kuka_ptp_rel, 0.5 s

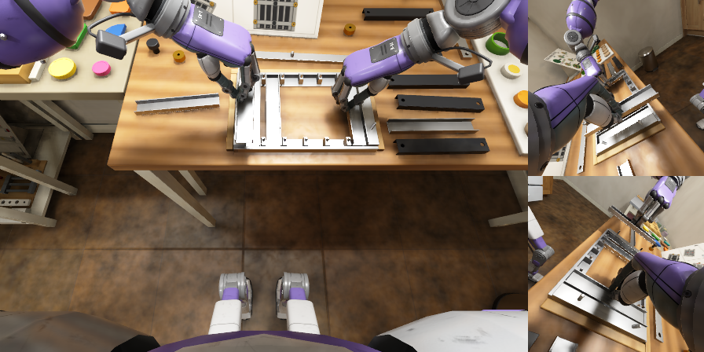R joints 114 59 -114 101 124 -45 -68, 447 -175 30, 2 3 -100, 3 100 3, 0, tips 14 42 123, 22 52 124, 6 53 125, -10 43 56. L joints 94 49 -78 112 101 -56 -35, 419 47 99, 0 -9 -100, 0 100 -9, 0, tips 14 -43 124, 23 -53 125, 5 -53 125, -10 -43 56. Torso joints 456. Base. Head 0 69. Camera 131 0 435, 36 0 -93, 0 -100 0

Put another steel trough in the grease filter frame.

R: PTP_REL {A1 -1.26, A2 -0.38, A3 0.12, A4 -0.58, A5 -0.15, A6 0.72, A7 -0.66}
R: SET_thumb({thumb_x 1.4, thumb_y -0.3, thumb_z -0.8})
R: SET_middle({middle_x -0.6, middle_y -0.9, middle_z -0.2})
